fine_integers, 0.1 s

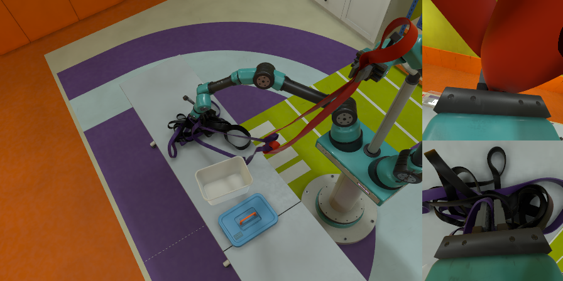R 628 -807 110, 26 -42 -87, -86 -50 -1, 10. L 433 15 1019, 97 9 22, 9 -100 0, 12. Camera 1119 397 1805, -24 -49 -84, -82 57 -10
62837,-80692,11045,24401,-14105,6582,1003,43289,1514,101946,-19188,-886,-23983,1154

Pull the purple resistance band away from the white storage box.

62000,-80365,10811,24494,-14145,6379,19,42590,2502,103308,-18862,-972,-24106,672
